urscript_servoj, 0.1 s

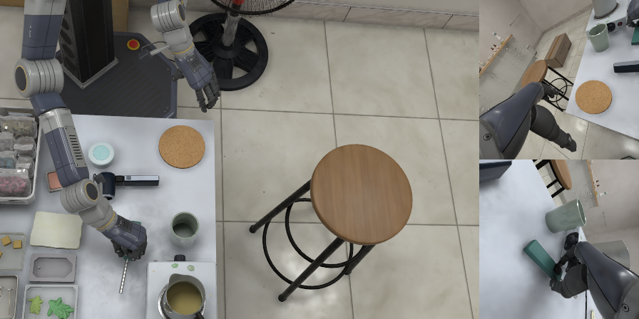R joints 51 42 -40 42 64 -45 -94, 607 -467 28, 32 -32 -89, 76 65 4, 14, tips 15 25 124, 15 66 126, 6 44 71, -10 40 64, -22 39 58. L joints -40 22 -13 94 -24 -91 48, 421 -81 146, 0 0 -100, -100 0 0, 96, tips 15 12 123, 21 -106 124, 4 -106 125, -13 -107 122, -28 -104 102. Torso joints 609. Camera 873 -707 1560, -15 38 -91, 72 68 16
servoj([0.8932, 0.7362, -0.6957, 0.7351, 1.1097, -0.7784, -1.6372]) # right
rq_move(217) # right
set_thumb([0.015, 0.025, 0.124]) # right
set_index([0.015, 0.066, 0.126]) # right
set_middle([0.006, 0.044, 0.071]) # right
set_ring([-0.010, 0.040, 0.064]) # right
set_little([-0.022, 0.039, 0.058]) # right
servoj([-0.7060, 0.3867, -0.2284, 1.6330, -0.4212, -1.5966, 0.8351]) # left
rq_move(0) # left
set_thumb([0.015, 0.012, 0.123]) # left
set_index([0.021, -0.106, 0.124]) # left
set_middle([0.004, -0.106, 0.125]) # left
set_ring([-0.013, -0.107, 0.122]) # left
set_little([-0.028, -0.104, 0.102]) # left
set_torso([0.609])

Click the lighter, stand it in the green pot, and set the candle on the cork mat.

servoj([0.9396, 0.7059, -0.7214, 0.8767, 1.0268, -0.8350, -1.5240]) # right
rq_move(255) # right
set_thumb([0.016, 0.028, 0.124]) # right
set_index([0.016, 0.063, 0.125]) # right
set_middle([0.006, 0.044, 0.072]) # right
set_little([-0.021, 0.039, 0.058]) # right
